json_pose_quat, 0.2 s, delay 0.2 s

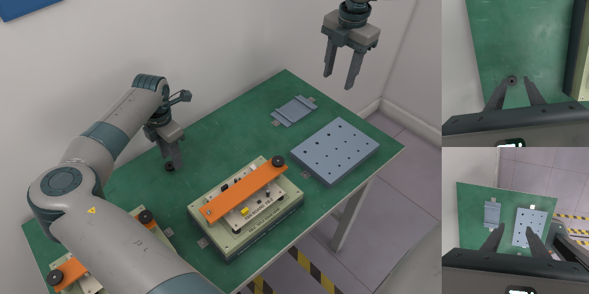R 562 -335 202, 0 0 -100, -100 -7 0, 60. L 716 126 48, 0 0 -100, -99 -16 0, 48. Base. Camera 106 295 819, 56 -31 -77, -56 -83 -7
{"right": {"position": [0.562, -0.335, 0.202], "rotation": [0.000, -0.732, 0.682, 0.001], "gripper": 0.060}, "left": {"position": [0.716, 0.126, 0.048], "rotation": [0.002, 0.762, -0.647, -0.001], "gripper": 0.048}, "base": [0.000, 0.000, 0.000]}

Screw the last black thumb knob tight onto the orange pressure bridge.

{"right": {"position": [0.561, -0.336, 0.202]}, "left": {"position": [0.726, 0.134, 0.040], "rotation": [-0.001, 0.785, -0.620, 0.001]}}
